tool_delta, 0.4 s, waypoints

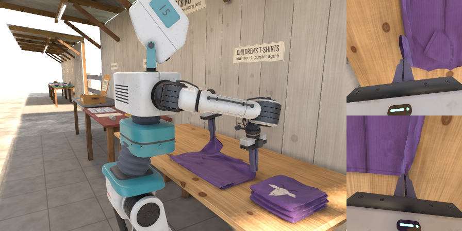R 391 455 1084, 11 99 6, 86 -13 50, 4. L 242 379 1413, 12 99 7, -86 14 -50, 3. Base. Camera 506, 0 18 98, 100 0 0

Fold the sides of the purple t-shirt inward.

R500481491489500500498 L500560473500500500498 B500500500
